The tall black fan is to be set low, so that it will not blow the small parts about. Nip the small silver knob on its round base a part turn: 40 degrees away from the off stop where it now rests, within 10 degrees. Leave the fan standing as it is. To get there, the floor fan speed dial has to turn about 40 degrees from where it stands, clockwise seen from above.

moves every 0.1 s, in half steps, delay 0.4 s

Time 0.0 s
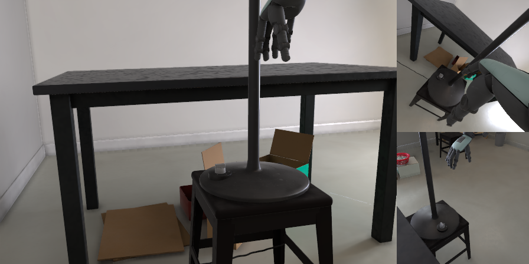C513 R538504443500600500478500597096t515488623i526605624m505606625r484606622l460602603e614437408

hold
B498504500
B494514500
B489527500
B483539500
B479548500
B478552500
B478553500
B479550500
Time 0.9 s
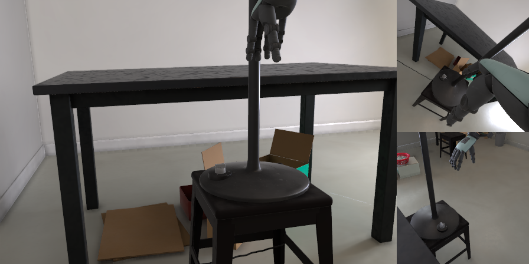C513 R531504438500600500478500597096t515488623i526605624m505606625r484606622l460602603e609437405

B481543500
B486532500
B492519500
B497507500
hold
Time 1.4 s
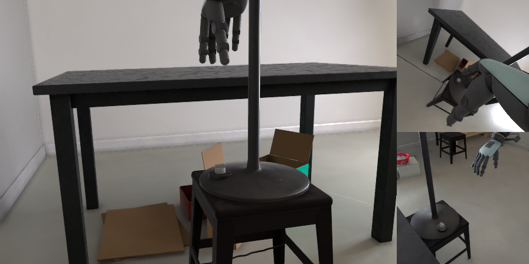C513 R506504420500600500478500597096t515488623i526605624m505606625r484606622l460602603e584437387

hold
hold
hold
R501500503
R503500516500498500500t500503501i500497501m500496500r500496500l501497501
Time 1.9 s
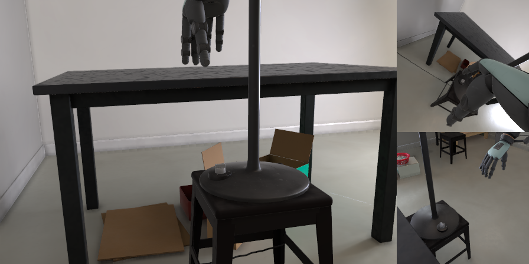C513 R500504415500600500478500597096t515488623i526605624m505606625r484606622l460602603e576437380

R506500534501494498500t500507501i499493501m500493500r501493500l501495503
R511500554501490498500t500510501i499490501m500490500r501490500l502493503
R513500570501488498500t500511500i499490500m500489500r501490500l501494503
R518500584501486498500t500510500i499490500m500489500r501490500l501495502
R516500590503484499500t500510500i499490500m500489500r501490500l501494502
R520500593503484499500t500511500i499490500m500489500r501489500l502492502
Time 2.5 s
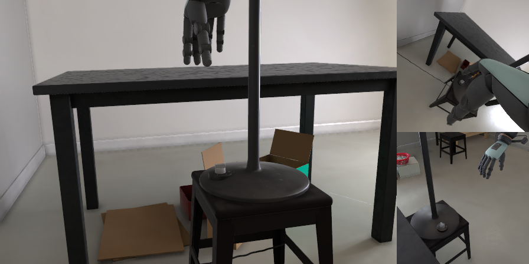C513 R501504419501600500476500597096t515491624i526602626m505603625r484602622l461599605e578438381

R518500592503484499500t500506500i499491500m500495500r501494500l502491501
R519500595503484499500t500504500i500496500m500495500r500495500l502493501
R520500593501482498500t500504500i500497500m500496500r500496500l501494500
R519500595501482498500t500508500i500497500m500497500
R520500593503484499500t499500500i500499500r500499500l500499500
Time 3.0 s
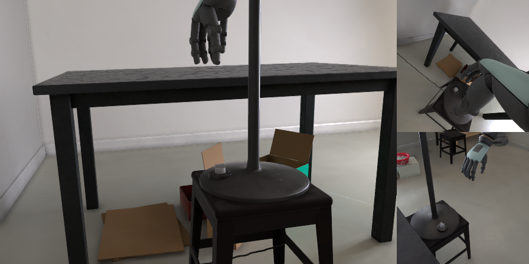C513 R505504442503600501462500593062t515508624i524585626m505585625r486586622l463589609e585439386

R518500586503486499500t499500500i500499500
R513498574502488501500t500499500i500501500
R510498558502490501500l500499500
R509500541501492498500
R504500520
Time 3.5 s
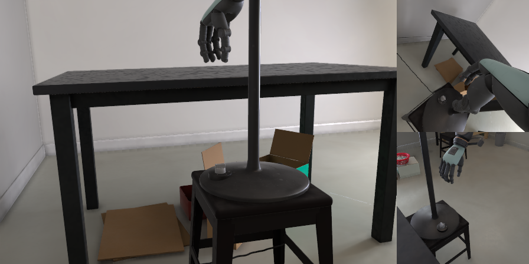C513 R511504468505600503448501585049t515516624i523579626m505580625r486580622l465580609e585439392

R500500506
hold
hold
hold
R500506500
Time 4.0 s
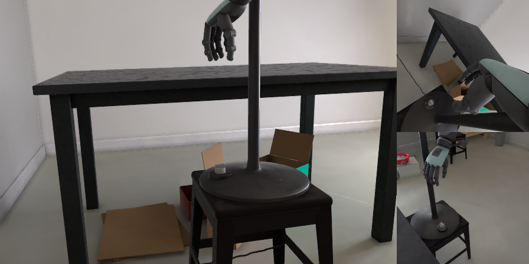C513 R514504483506600504441500580050t515514624i523579626m505580625r486580622l465580609e582437399

R500514500e503514499
R500522500e503526499
R501530498e503534499
R500536500e501538498
R500546500e500540500
